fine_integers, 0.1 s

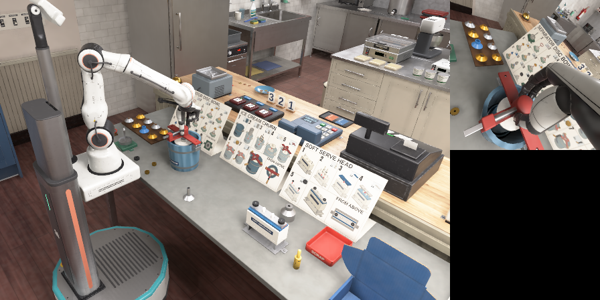R 465 -96 219, -4 3 -100, 76 65 -1, 37, tips 22 37 176, 33 95 178, 9 95 177, -14 61 79, -31 59 72. Base. Camera -546 -1427 1133, 60 60 -53, 73 -69 4
46538,-9604,21867,-13038,-28060,-125,3694,2235,3651,17643,3343,9456,17809,865,9492,17721,-1440,6086,7944,-3122,5947,7181,0,0,0

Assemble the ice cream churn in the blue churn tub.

46534,-9597,21214,-12989,-28050,-93,2226,2499,7056,16543,3065,7554,17226,847,8004,17179,-1492,6055,7984,-3062,5943,7181,-2,-5,-1
